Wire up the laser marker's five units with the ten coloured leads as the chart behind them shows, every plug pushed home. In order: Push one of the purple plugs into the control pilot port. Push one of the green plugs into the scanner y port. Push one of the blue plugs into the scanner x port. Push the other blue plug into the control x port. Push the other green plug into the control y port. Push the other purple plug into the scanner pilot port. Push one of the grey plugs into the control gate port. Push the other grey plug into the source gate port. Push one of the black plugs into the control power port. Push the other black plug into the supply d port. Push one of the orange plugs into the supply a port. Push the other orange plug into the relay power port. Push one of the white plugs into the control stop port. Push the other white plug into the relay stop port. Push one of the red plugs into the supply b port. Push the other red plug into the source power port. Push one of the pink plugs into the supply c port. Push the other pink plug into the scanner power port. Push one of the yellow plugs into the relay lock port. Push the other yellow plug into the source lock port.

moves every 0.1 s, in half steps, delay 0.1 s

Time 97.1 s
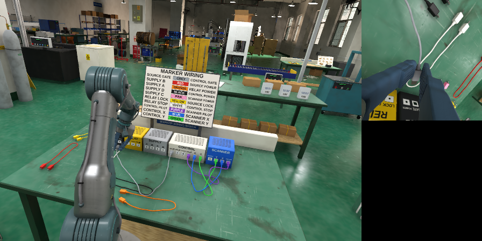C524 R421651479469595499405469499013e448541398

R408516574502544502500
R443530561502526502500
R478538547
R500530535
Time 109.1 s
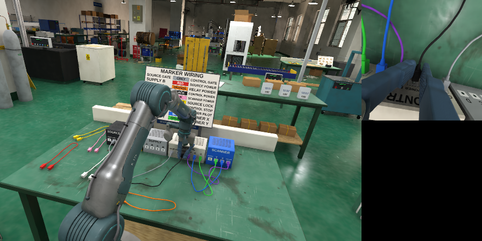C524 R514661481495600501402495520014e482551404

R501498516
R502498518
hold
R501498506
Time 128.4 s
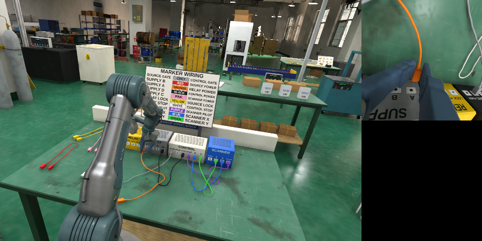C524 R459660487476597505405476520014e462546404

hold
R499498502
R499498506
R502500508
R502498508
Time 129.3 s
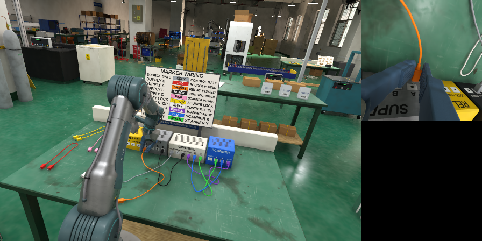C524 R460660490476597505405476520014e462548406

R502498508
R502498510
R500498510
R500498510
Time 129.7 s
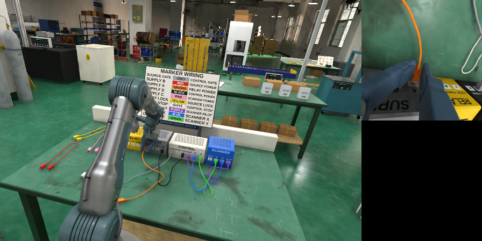C524 R460661492476597505405476520014e463550408

R501498512
R501498514502498500500
R502498516
R502498518
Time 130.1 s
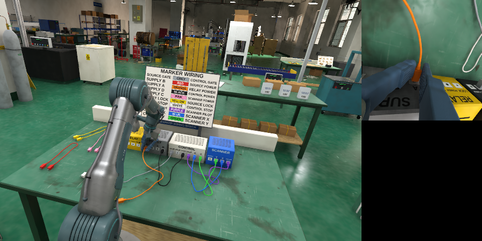C524 R461661493476597504405476520014e463551409

R500498510
R499498502
R498498499
R497498495
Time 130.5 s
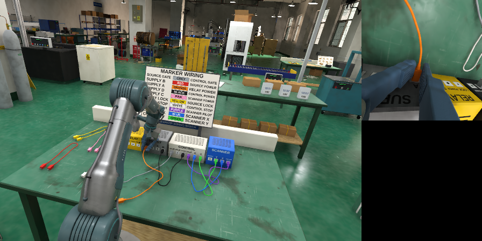C524 R461661494477597505405476520014e463551409

hold
hold
R498498499
R499498502500500500510
R499498504500500500504
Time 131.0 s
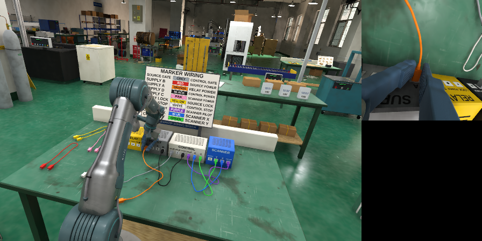C524 R461661494477597505405476519014e463551409

R499498502
R499496496
R498490492
R498480492
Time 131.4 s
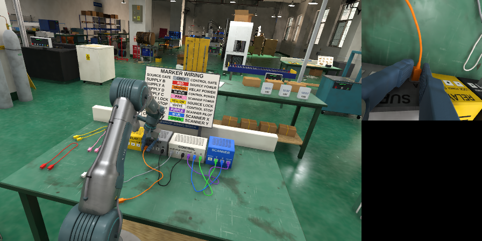C524 R461660495477597505405476519018e463550408

R498470490500498500503
R495452479500492500500
R493440461500482500500
R493444426500462500500
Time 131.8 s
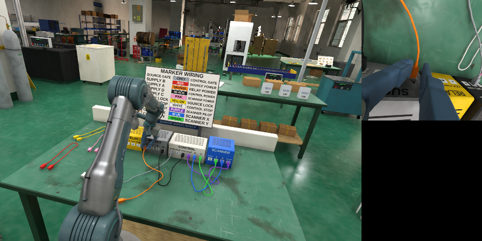C524 R460653491476597504404476515021e462546403

R491462396500442502500
R490480382498428502500
R492494384498422502500
R495502388498418502500
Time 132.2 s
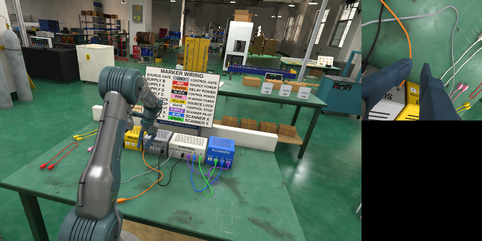C524 R458646471476597494407475474021e460537390

R496502389497416501500
R495502390497416501500
R494502391497416500500
R495502387497418500500
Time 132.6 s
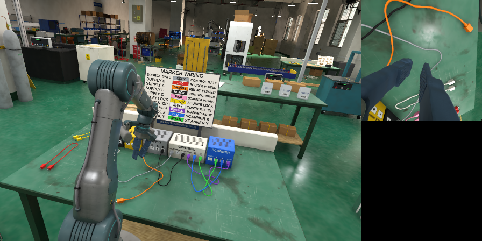C524 R457647448483597481438474426021e457531379

R496502385497420500500
R497502383497426499500
R498502386497436499500
R496502404498456499500
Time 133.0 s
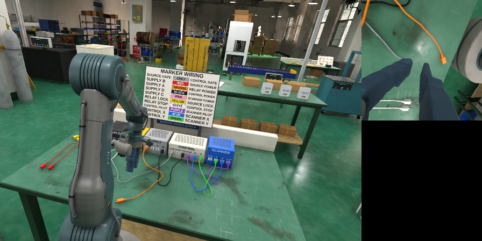C524 R457648424496597474487474404021e454526363

R496502430498476498500
R498500462
R500498486498498500500
hold
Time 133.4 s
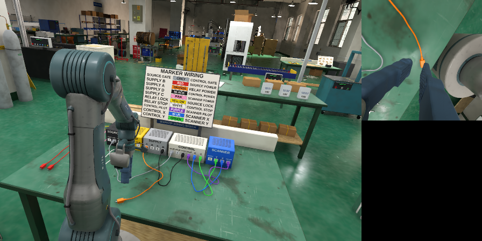C524 R456648412501596473502473404021e453525356

hold
R500516486500488500500
R502536472500472500500
R501552460500454500500
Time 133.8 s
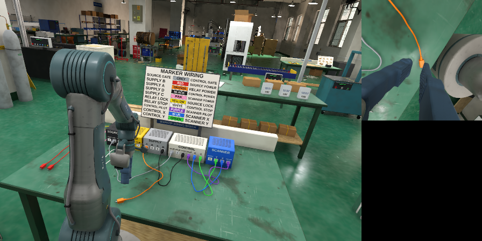C524 R456651410502596473508473404021e453525357

R501558458500446500500
R501552470500456500500
R500542485500476500500
R499532497500490500500
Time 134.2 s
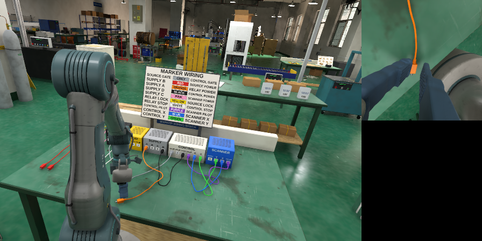C524 R456662404511596474538472412021e452526362

R498524499
R500516500
R500512500
R500508500
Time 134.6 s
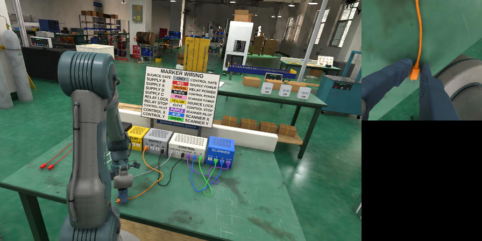C524 R456668404511596474540472413021e451527366

R499504502502500501479
hold
hold
hold
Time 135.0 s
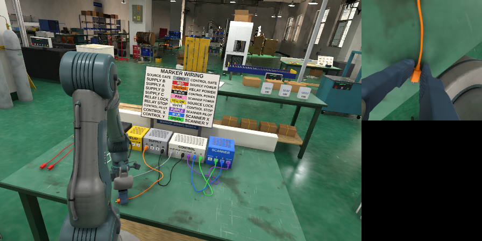C524 R456668404511596475540473413014e451527367

hold
hold
R499476497501502498500
R498452504501506498500
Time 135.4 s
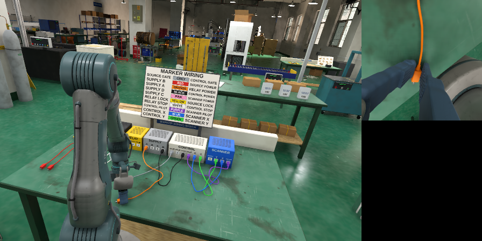C524 R456667404511596475540473412014e451527365

R492434531500524500500
R485434561499546502500
R478452585499566502500
R474472595500576500500
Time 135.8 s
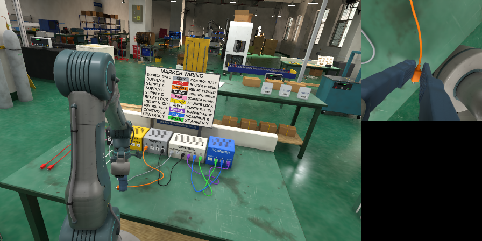C524 R453655415504596473512473404014e452526364

R473488596500580500500
R473494594502580502500
R475494591504582501500
R477494589504584499500
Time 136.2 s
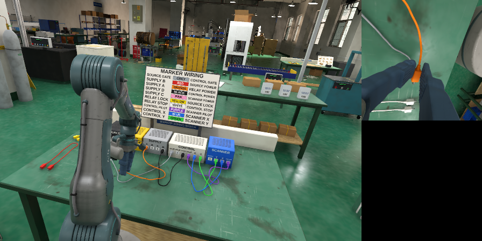C524 R448653435489596476457473414014e453530377

R477494589503584501500
R477494590503582500500
R478494591503582500500
R476496594503582500500
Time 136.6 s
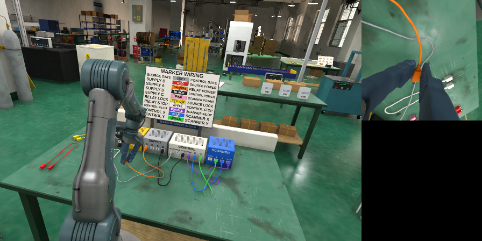C524 R443652454478597487415475453014e454534385

R475496600503580499500
R477498604503578499500
R480506608502570498500
R483516603502558500500
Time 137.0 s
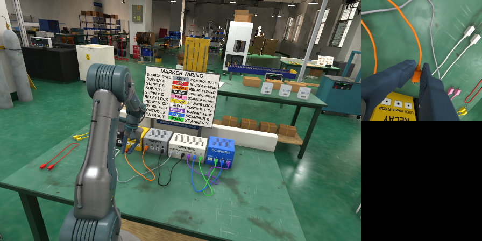C524 R439653476476597500403476505014e453539395

R490530581502534500500
R499536553
R504528534504502499500
R506514525
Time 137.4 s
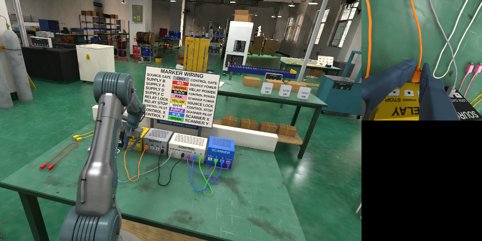C524 R438659489476597504405476520014e453547405

R503504514
hold
hold
hold
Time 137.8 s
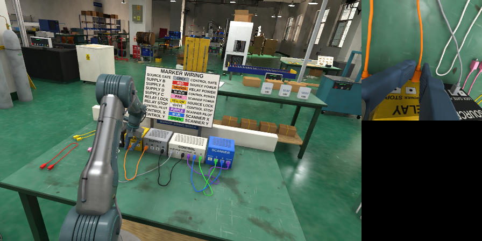C524 R438660491477597505405476519014e453548406

hold
R502500501
R501500506
R502498508
R502498508
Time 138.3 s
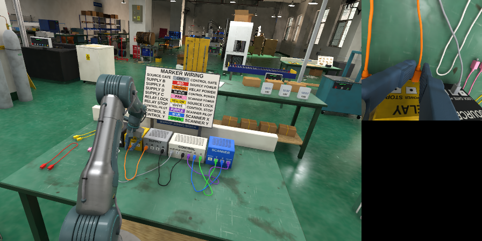C524 R438661492477597505405476519014e453549407

R504498507
R504498507
R502496508
R502496510
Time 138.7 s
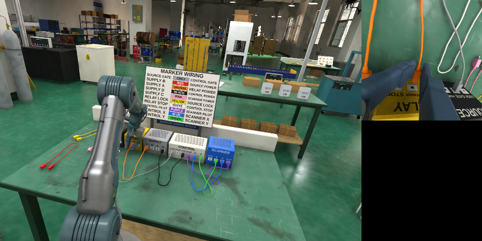C524 R439661494477597505405476519014e453550408

R502498510
R502498508
R502498508
R502498510
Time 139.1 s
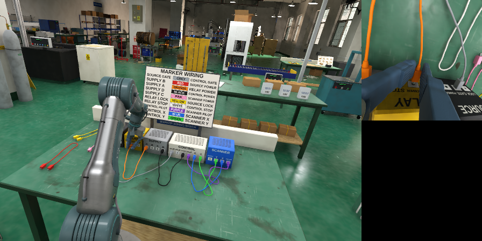C524 R439661496477597504405476520014e453551410

R503498512
R503498514
R504498516
R504498518
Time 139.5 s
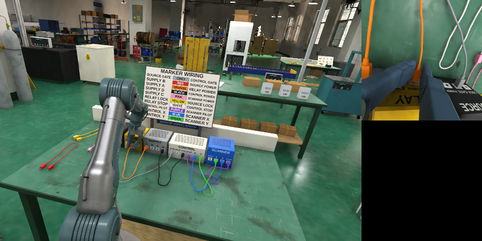C524 R440661497477597504405476520014e453552411

R502498510
R500498502
R500498498502500501500
R499498494
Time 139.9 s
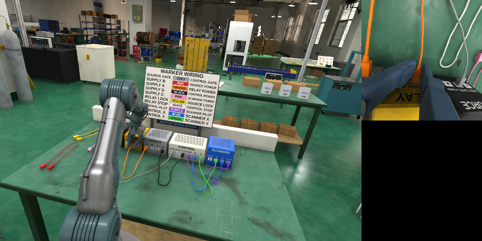C524 R440661498477597504405476520014e453552411

hold
hold
R500498498
R500498502500500500510
R500498502500500500504
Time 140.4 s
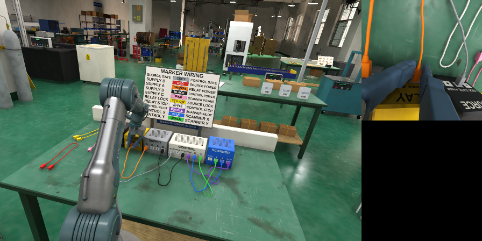C524 R440661498476597505405476520014e454552411

hold
R500496498
R499492494
R498482492
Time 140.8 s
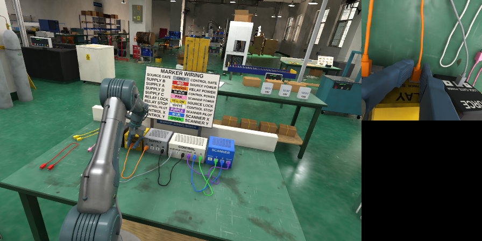C524 R440660499476597505405476520018e453552411

R498470492500498500503
R496452482500488500500
R489442470500474500500
R478448453500448500500
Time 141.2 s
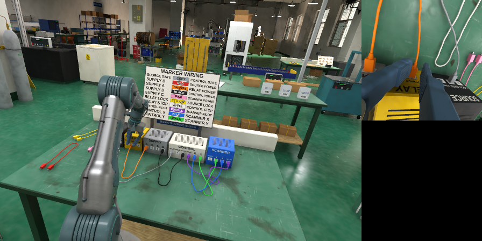C524 R438650494476597502403476507021e453548406

R470462444500426500500
R464476439500416502500
R465486439498412502500
R468492443498410501500
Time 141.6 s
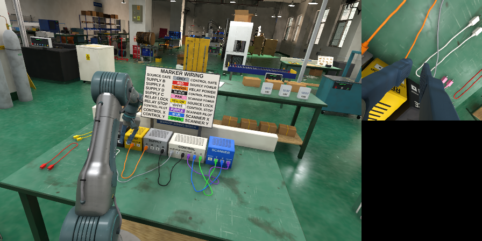C524 R432646483478597490413475456021e450545402

R470496446498410499500
R470498448498410499500
R471498450497410500500
R473498450498410501500
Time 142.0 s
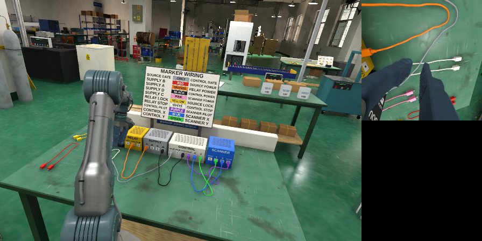C524 R425646473489597477458475413021e444544401

R475498452498410501500
R474496452498410501500
R473498453498410500500
R473498453498412500500
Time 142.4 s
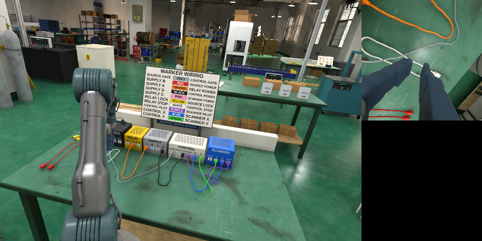C524 R420646463505597475521474406021e438542396

R473498452498412498500
R472498449501412498500
R469500448500412500500
R467504445500416500500
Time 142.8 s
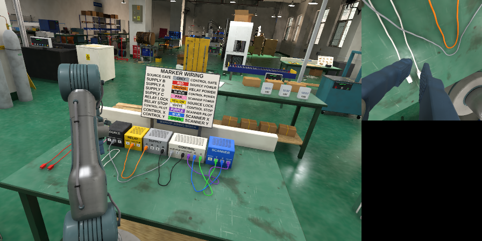C524 R413646453521596483574473438021e432537387

R463510444500424500500
R470518450500444500500
R478522464498468501500
R491516480498488501500
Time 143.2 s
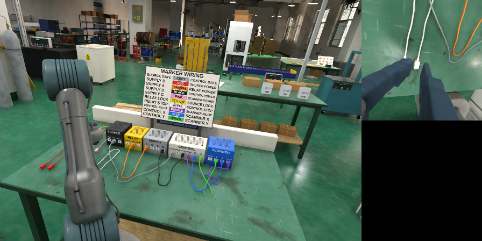C524 R407650444527596493593473474021e429534380

R498506492
R501498498500500500500
hold
R503498497
R511512495
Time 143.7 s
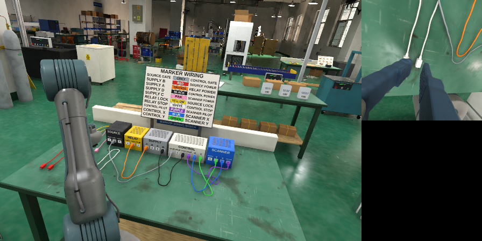C524 R406651443527596493593472476021e429535380

R520526492
R528542489
R529550487
R522544491
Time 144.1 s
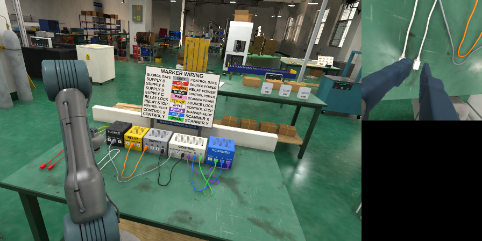C524 R410658441527596492593472476021e429535382

R511534495
R501526498
R499522498
R499516498
